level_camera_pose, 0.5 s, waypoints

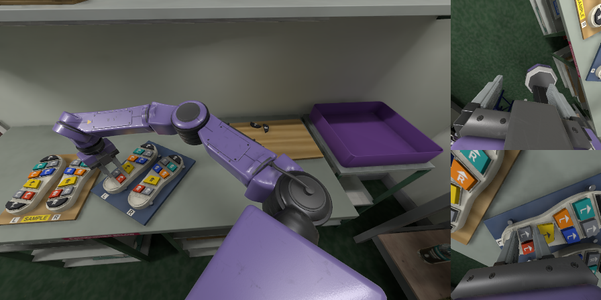R -415 510 354, 0 100 0, 61 0 79, 31. L -546 286 -93, 0 100 0, 59 0 81, 94. Base. Head -54 48. Camera 1417, 0 75 67, 100 0 0
R396627339500600500561500579031 L363572227500600500559500581094 B500500500 E500500

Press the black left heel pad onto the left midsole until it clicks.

R437621361500600500561500579038
